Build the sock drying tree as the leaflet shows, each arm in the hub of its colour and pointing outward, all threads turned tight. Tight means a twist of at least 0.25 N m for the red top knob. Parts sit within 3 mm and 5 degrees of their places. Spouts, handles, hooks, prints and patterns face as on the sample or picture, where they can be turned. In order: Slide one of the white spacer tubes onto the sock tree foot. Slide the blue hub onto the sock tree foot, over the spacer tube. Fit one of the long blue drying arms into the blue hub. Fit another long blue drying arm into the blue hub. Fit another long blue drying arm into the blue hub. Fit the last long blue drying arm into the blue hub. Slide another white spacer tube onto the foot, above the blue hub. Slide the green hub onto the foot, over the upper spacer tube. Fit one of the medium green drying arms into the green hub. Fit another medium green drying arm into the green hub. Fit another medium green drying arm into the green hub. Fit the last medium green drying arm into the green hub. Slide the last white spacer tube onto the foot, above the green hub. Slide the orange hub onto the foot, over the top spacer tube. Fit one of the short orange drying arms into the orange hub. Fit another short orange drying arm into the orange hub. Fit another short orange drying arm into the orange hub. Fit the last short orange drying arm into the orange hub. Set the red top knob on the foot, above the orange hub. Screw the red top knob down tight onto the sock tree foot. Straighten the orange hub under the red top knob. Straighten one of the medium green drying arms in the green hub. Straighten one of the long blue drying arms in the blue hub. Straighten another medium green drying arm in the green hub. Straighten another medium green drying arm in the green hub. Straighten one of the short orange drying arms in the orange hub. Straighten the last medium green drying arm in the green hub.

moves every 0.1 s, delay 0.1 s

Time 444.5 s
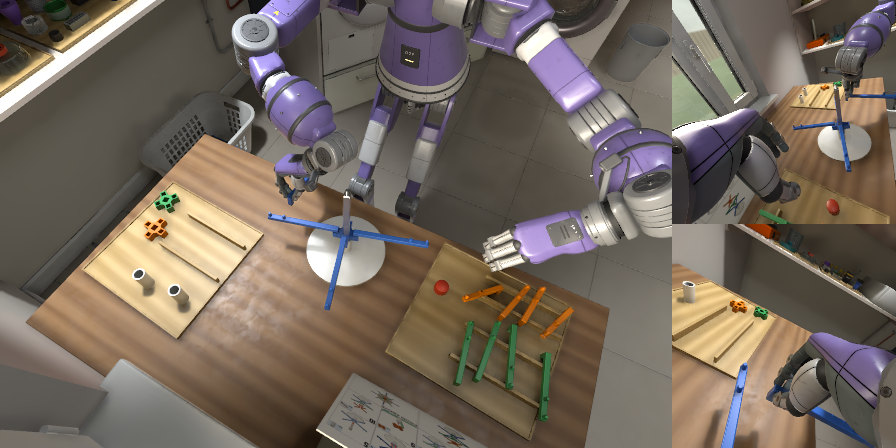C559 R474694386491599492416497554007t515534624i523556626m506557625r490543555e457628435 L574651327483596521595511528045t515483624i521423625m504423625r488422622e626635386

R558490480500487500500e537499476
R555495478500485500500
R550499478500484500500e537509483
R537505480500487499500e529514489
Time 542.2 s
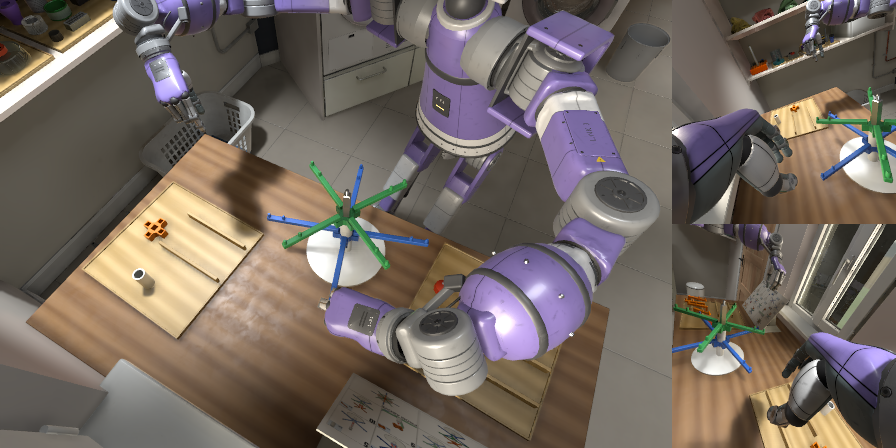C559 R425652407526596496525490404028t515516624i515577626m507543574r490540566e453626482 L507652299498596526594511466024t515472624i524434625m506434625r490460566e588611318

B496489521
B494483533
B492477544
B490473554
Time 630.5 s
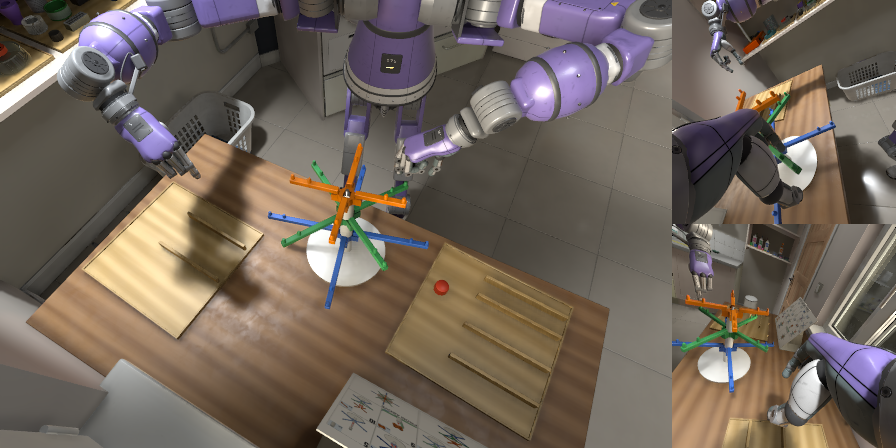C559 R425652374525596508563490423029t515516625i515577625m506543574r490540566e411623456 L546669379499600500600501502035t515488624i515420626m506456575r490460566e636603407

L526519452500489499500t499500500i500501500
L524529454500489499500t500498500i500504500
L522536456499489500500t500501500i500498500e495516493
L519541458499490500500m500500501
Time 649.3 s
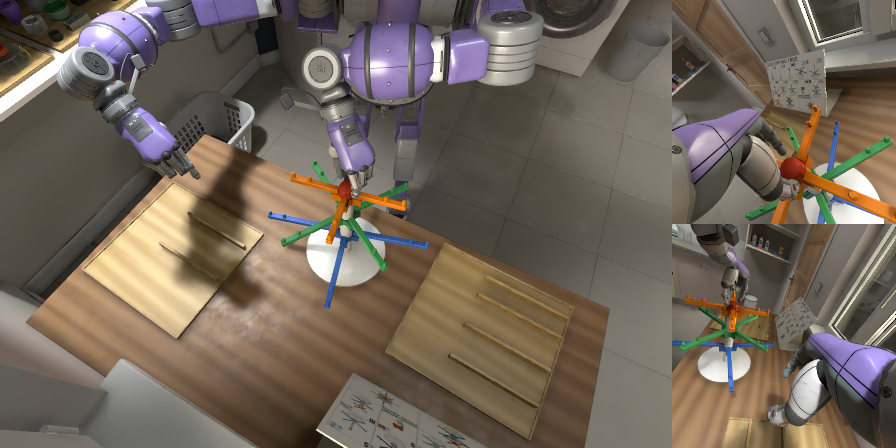C559 R425652374525596508563490423029t515516625i515577625m506543574r490540566e411623456 L505655365500600500441500581024t515481624i515426626m506456574r490460566e565597388

L500501500500454500500e468506511
L500503500500467500500e479500510
L500503500500481500500
L500503500500492500500
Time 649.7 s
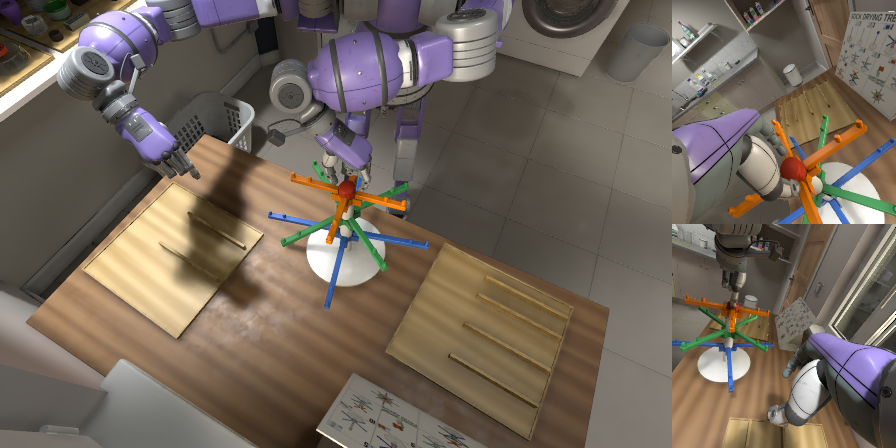C559 R425652374525596508563490423029t515516625i515577625m506543574r490540566e411623456 L505656365500600500404500528024t515481624i515426626m506456574r490460566e551599392

L500501500
hold
hold
L500500500500501500500t500495500i500506500
L501500500
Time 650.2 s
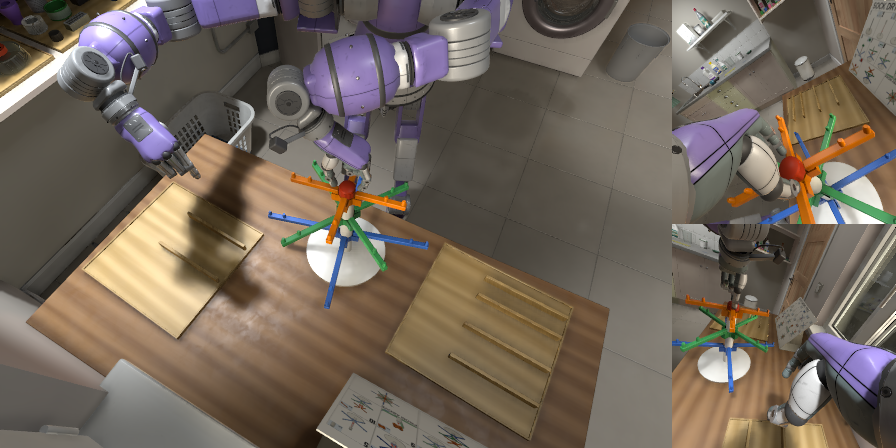C559 R425652374525596508563490423029t515516625i515577625m506543574r490540566e411623456 L505656366500600500402500521024t515481624i515426626m506456574r490460566e550599393

L501500500500501500500t500495500i500506500
L501500500500504500500t500496500i500505500
L500500500500523500500t500496500e514498494
L500501500500544500500t500497499i500504499e528498488
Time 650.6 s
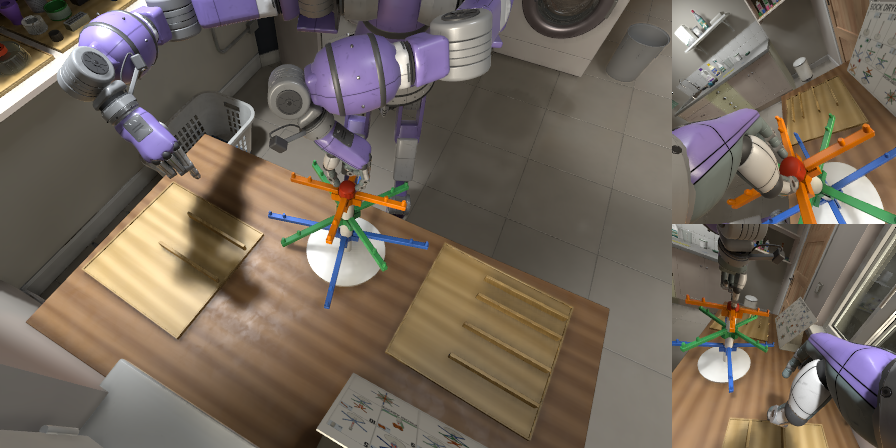C559 R425652374525596508563490423029t515516625i515577625m506543574r490540566e411623456 L505656366500600500403500524017t515476625i515432626m506456574r490460566e551599393

L500500500500555500500t500493498i501508497m500500498r500500498
L500500500500557500500t500490497i502513496m500500497r500500497
L499500500500558500500i502511497m500500497e545487492
L499500501500557500500t499492498i501509498m500500497r500500497e550497491
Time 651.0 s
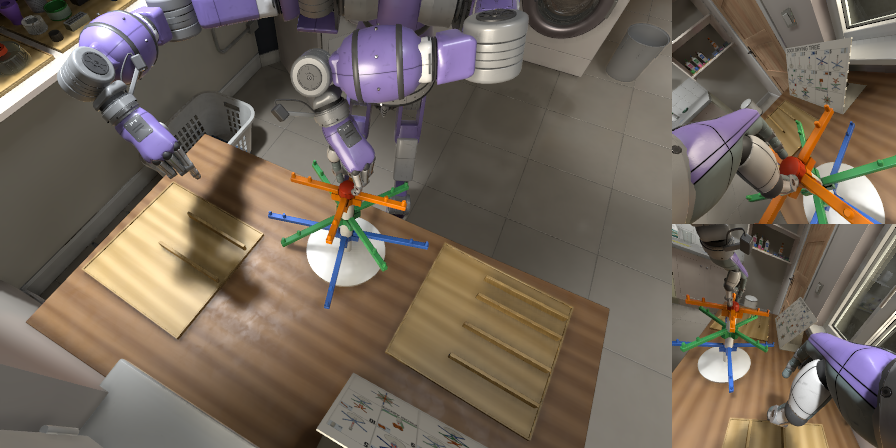C559 R425652374525596508563490423029t515516625i515577625m506543574r490540566e411623456 L505656365500600500441500581014t516474624i515434625m506456572r490460565e564597388

L500500501500557500500t499495499i500507499m500500497r500500497
L500501501501558500500m500500497
L500500501500557500500i501508498m500500497r500499498e550510498
L500501501500557500500
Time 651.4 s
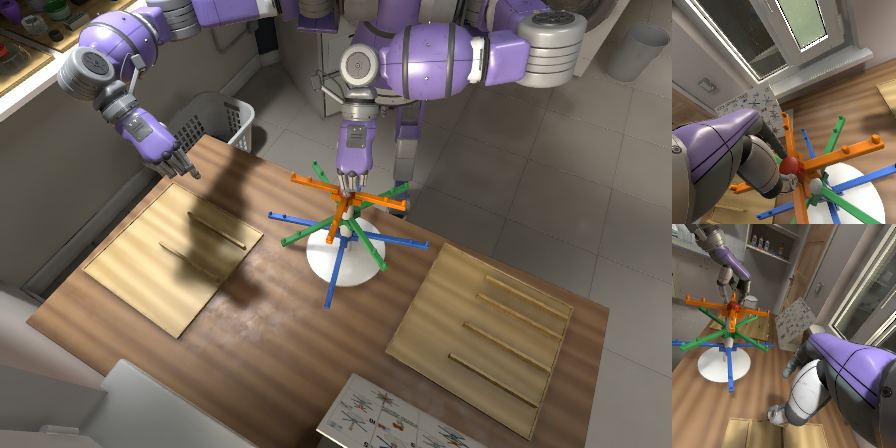C559 R425652374525596508563490423029t515516625i515577625m506543574r490540566e411623456 L505656365500600500518500598014t515473624i515433626m506456568r490460561e585598386

L500501501501554500500
L500501501501550500500
L500501500501548501500
L500501500501546500500
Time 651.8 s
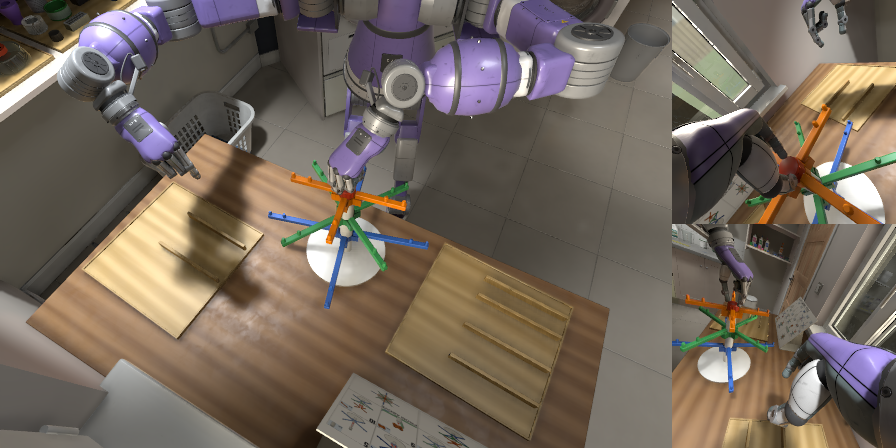C559 R425652374525596508563490423029t515516625i515577625m506543574r490540566e411623456 L505656366501600499581500559014t515473624i515433625m506456567r490459560e600603387

L500501500501547500500e495529495
L500501501500550500500m500500501e482537493
L500501500500554500500
L500501500500557500500
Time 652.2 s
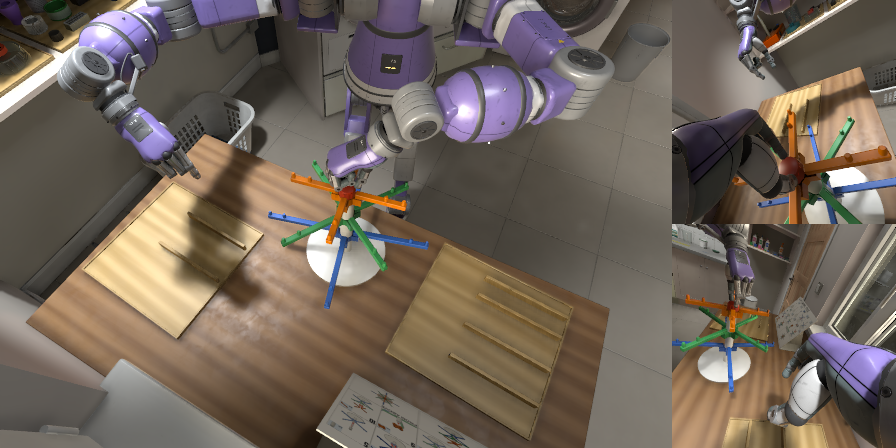C559 R425652374525596508563490423029t515516625i515577625m506543574r490540566e411623456 L505656366500600500600500496013t515473624i515433625m506456567r490459560e599615385

L499501501500555500500
L500501501500535500500
hold
L500501500500503499500t500493499
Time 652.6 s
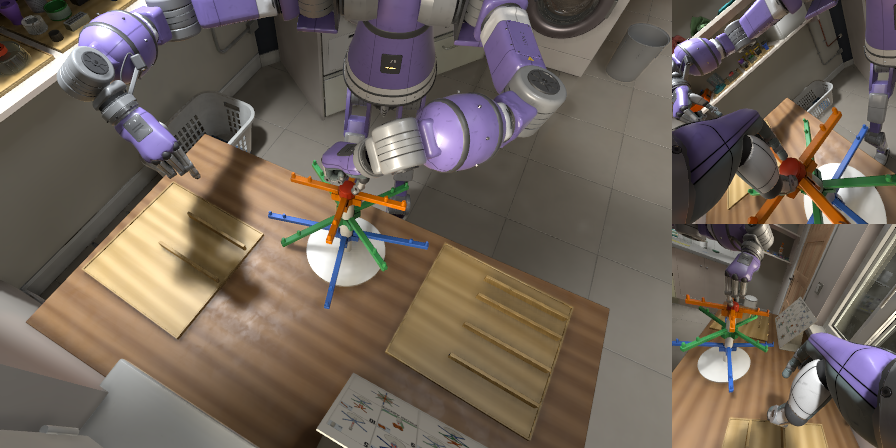C559 R425652374525596508563490423029t515516625i515577625m506543574r490540566e411623456 L505656366499600501573501432014t515474624i515435625m507456567r490459560e582621383

L500501500i501506499
hold
Lt501495499i501504499
Lt500498500i500502500
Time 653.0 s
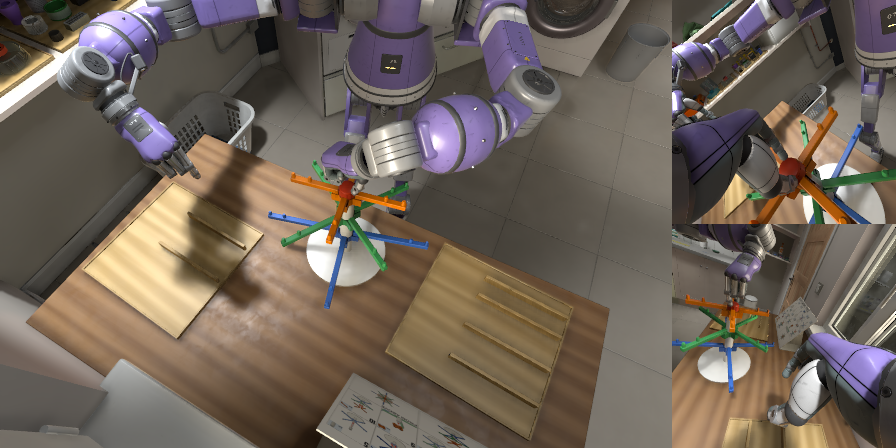C559 R425652374525596508563490423029t515516625i515577625m506543574r490540566e411623456 L505656366500600501573501431015t514475624i515434625m507456567r490459560e581620383

Lt500501500i500499500
Lt500501500i500499500
Lt500502500i500498500
Lt500502500i500498500
Lt500505500i500495500m500500501r500500501
Lt501506500i500495500m500501503r500501503
Lt501504500i500495500m500501504r500501504
Lt501501500m500500505r500501504
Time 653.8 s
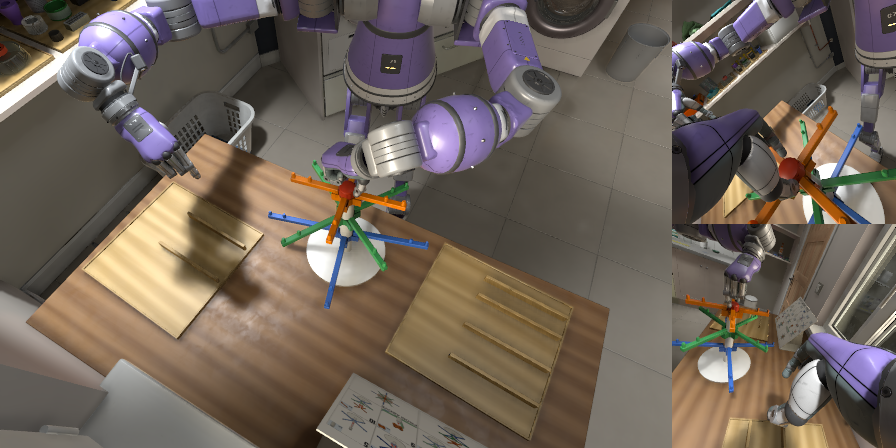C559 R425652374525596508563490423029t515516625i515577625m506543574r490540566e411623456 L505657366500600501573501431023t515481624i515428625m506457569r490459562e582621383

L500499500499499500500t500499500r500500503
L500498500499493500500
L500496500500484500500m500500501r500500501e517496500
L501497499500469500500e530494500
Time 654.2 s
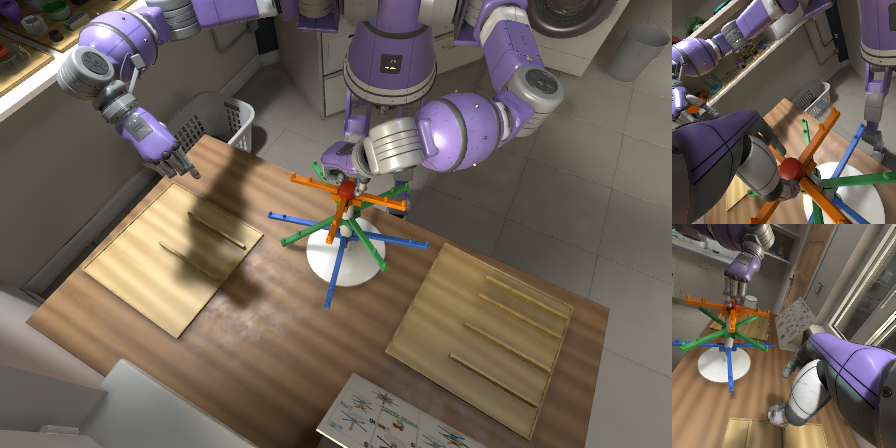C559 R425652374525596508563490423029t515516625i515577625m506543574r490540566e411623456 L505656366500600500577500436024t515481624i515426625m507457573r490460565e583620383

L501499499500456500500
L501500500500449501500
L500499501500449501500e532479506
L500500501500450501500
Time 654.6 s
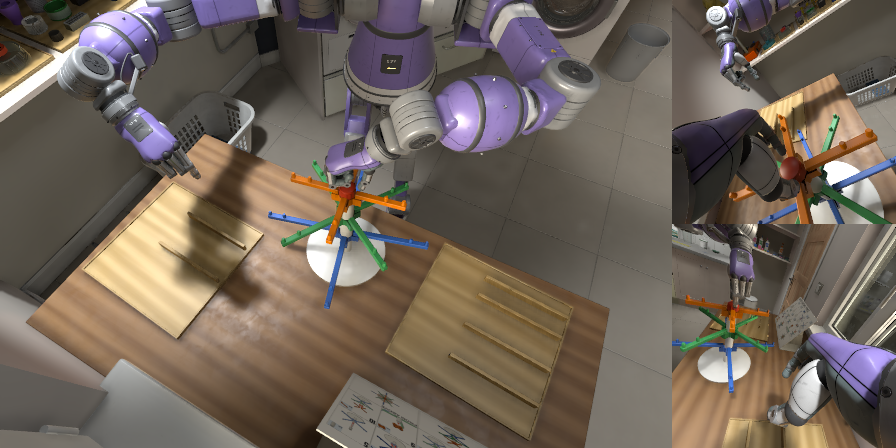C559 R425652374525596508563490423029t515516625i515577625m506543574r490540566e411623456 L505656365500600499600500493024t515480624i515426625m507457574r490460566e596617384

L500500501501451501500
L500501500501450501500e497491500
L499499500500448500500
L499500500500446500500
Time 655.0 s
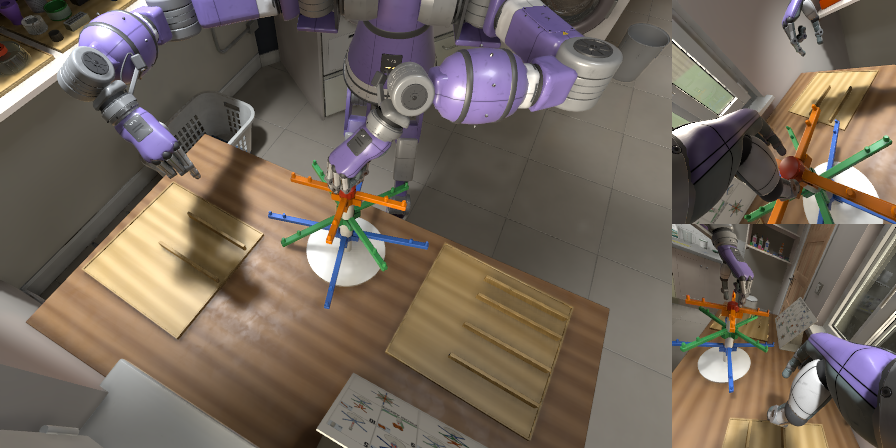C559 R425652374525596508563490423029t515516625i515577625m506543574r490540566e411623456 L505656366500600500581500559024t515480624i515426625m507457574r490460566e601609386

L499498499500445500500
L500500499500445500500
L500500499500446500500e452486502
L500500500500446499500
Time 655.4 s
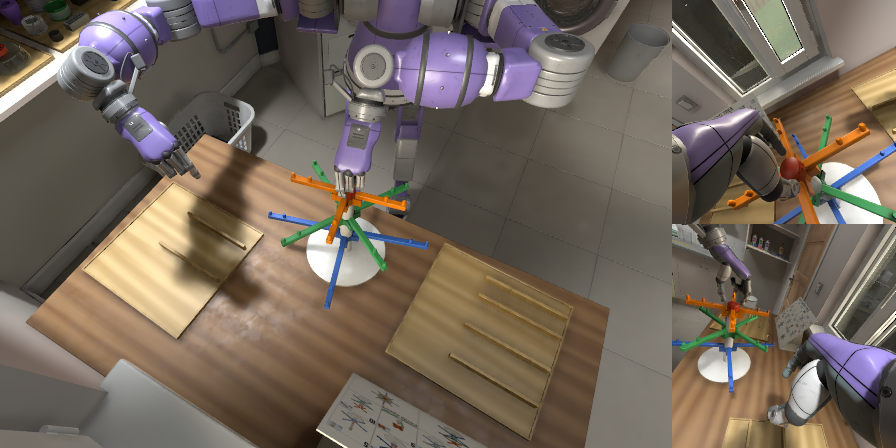C559 R425652374525596508563490423029t515516625i515577625m506543574r490540566e411623456 L505656366499600500508500600024t515480624i515426625m507457574r490460566e583604385

L500500501500446499500e448481510
L500501501500445499500e448474516
L500499499500446499500
L500499500500445499500
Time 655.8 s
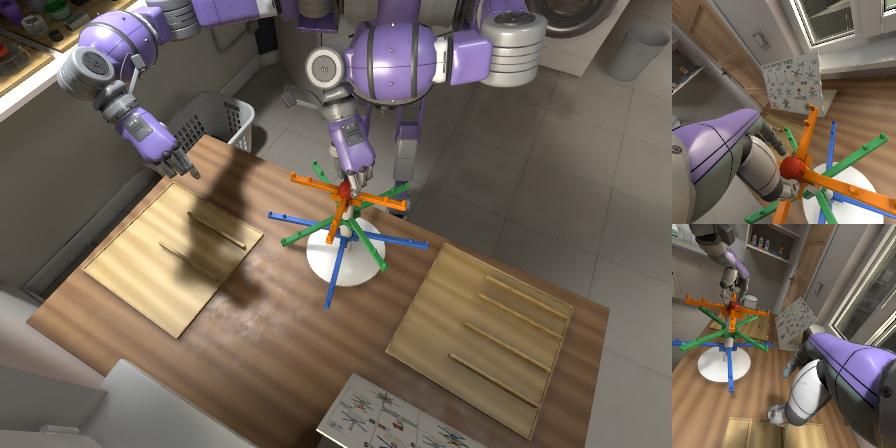C559 R425651374525597508563490423029t515516625i515577625m506543574r490540566e411623456 L505656365500600500445500583024t515480624i515426625m507457574r490460566e568598387

L501502501501447499500e463510511
L500501500500456500500e470504511
L500502500499471500500e481498509
L500503500500485500500
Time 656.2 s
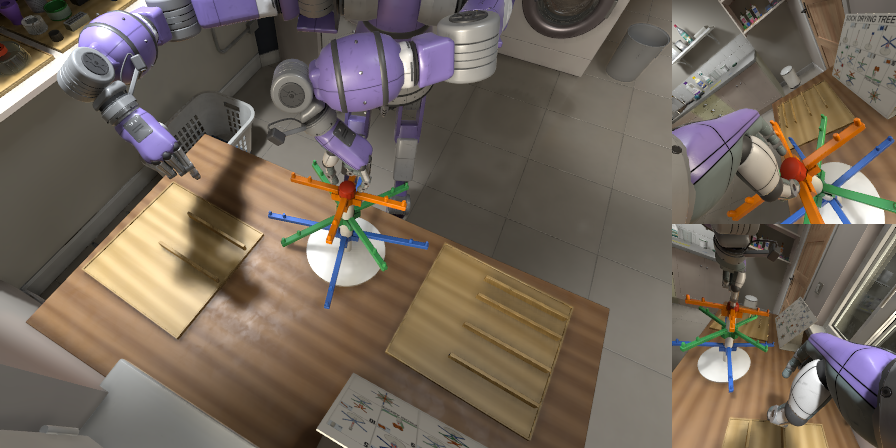C559 R425652374525596508563490423029t515516625i515577625m506543574r490540566e411623456 L505656365500600500405500531024t515480624i515426625m507457574r490460566e553599392

L500502500500495500500
hold
hold
hold
Lt500499500i500501500
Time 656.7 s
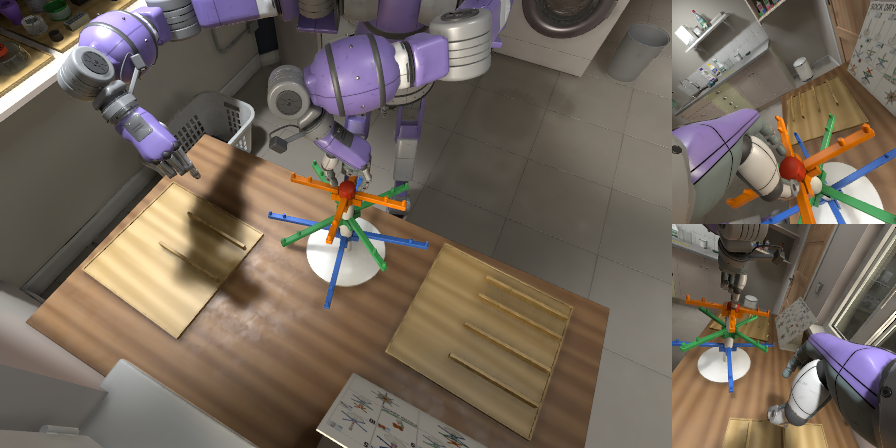C559 R425652374525596508563490423029t515516625i515577625m506543574r490540566e411623456 L505657366500600500403500523024t515480624i515426625m507457574r490460566e550599393

Lt500495500i500505500
hold
Li500505500
Lt500497500i500505500
Lt500497500
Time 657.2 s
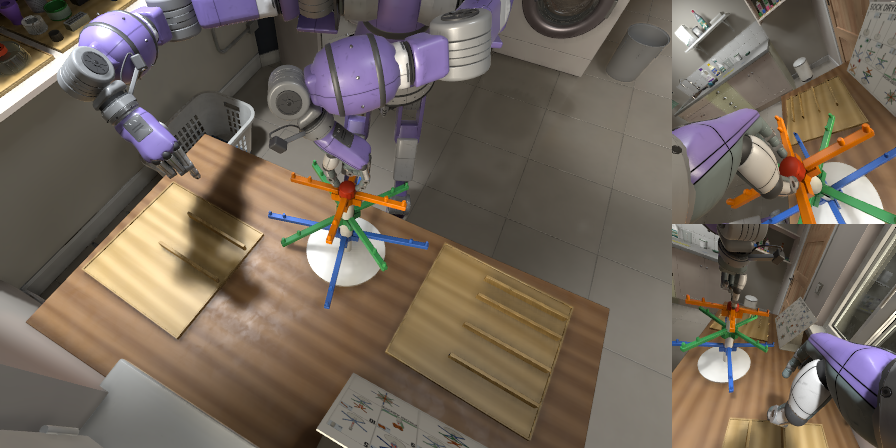C559 R425652374525596508563490423029t515516625i515577625m506543574r490540566e411623456 L505657366500600500403500523017t515476624i515431625m507457574r490460566e550599393

Lt500501500i500501500
Lt500497499i500504499
Lt500492498i501509498m500500497r500500497
L500500500t501489498i502511497
Lm500500497r500500497
L500500500500516500500i501509498m500500497r500500497e510500495
L500501500500538500500t500494499i500506499m500500497
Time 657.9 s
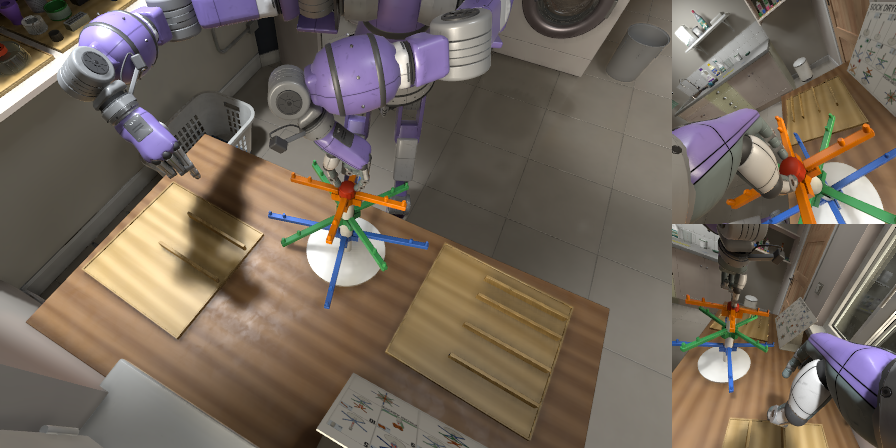C559 R425652374525596508563490423029t515516625i515577625m506543574r490540566e411623456 L505656366500600500403500523014t515474624i516434625m507457571r490460563e550599393

L500501500500553500500m500500497r500500497e536498486
L500500500500557500500m500499498r500499498e540493488
L500501500500558500500
L500501500500557500500
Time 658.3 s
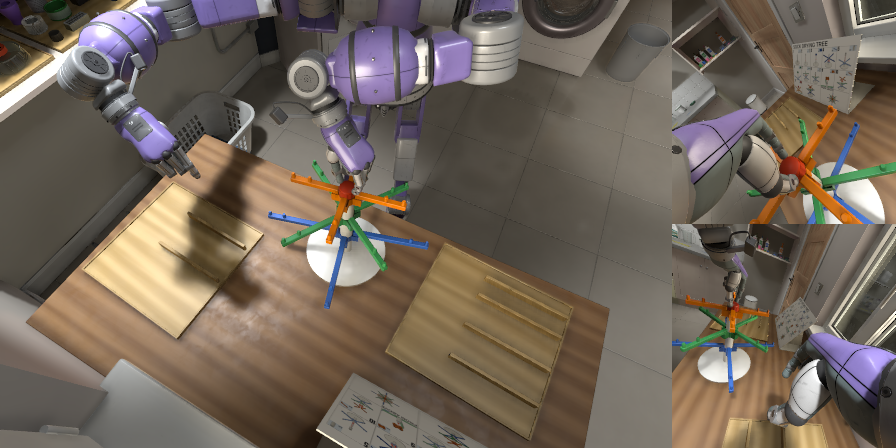C559 R425651374525596508563490423029t515516625i515577625m506543574r490540566e411623456 L505656365500600500436500577014t516474624i515433625m507456567r490459559e563597389

L500501501501557500500t499493499i501508498
L500501501501558500500
L500501501500557500500e551509497
L500501501500557500500
